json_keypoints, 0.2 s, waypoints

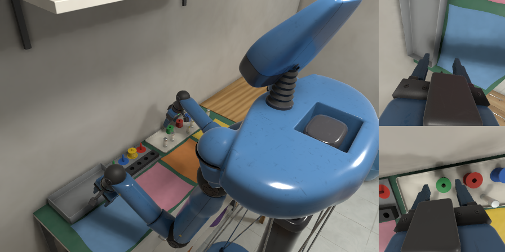R 706 -321 79, 38 0 -93, 0 -100 0, 64. L 522 312 134, 45 0 -89, -89 0 -45, 60. Base. Camera -190 759 1113, 46 -66 -60, -79 -61 7
{"right": {"points": [660.7, -320.6, 190.6, 706.1, -279.0, 79.3, 705.9, -363.4, 79.7]}, "left": {"points": [467.9, 311.6, 241.1, 486.0, 311.6, 115.9, 557.5, 311.4, 151.9]}, "base": [0.0, 0.0, 0.000]}

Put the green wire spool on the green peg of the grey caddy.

{"right": {"points": [663.7, -323.5, 172.3, 709.2, -282.0, 61.0, 709.0, -366.4, 61.5]}, "left": {"points": [468.0, 311.5, 241.1, 486.1, 311.6, 115.9, 557.6, 311.4, 151.9]}, "base": [0.0, 0.1, 0.000]}
